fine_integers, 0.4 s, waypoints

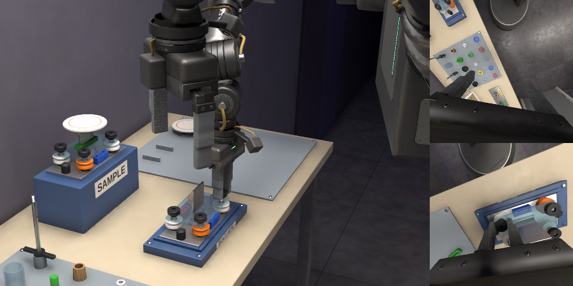R 428 -119 75, 0 0 -100, 37 93 0, 24. L 419 360 400, 0 0 -100, -61 79 0, 110. Camera 267 1093 728, 13 -90 -41, -99 -15 1
42794,-11937,7474,5871,30850,-11,2430,41905,35971,39987,10150,-29723,64,11000

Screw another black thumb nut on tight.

42923,-11924,7456,17008,26412,-24,1542,41953,35963,39969,10149,-29719,61,11000
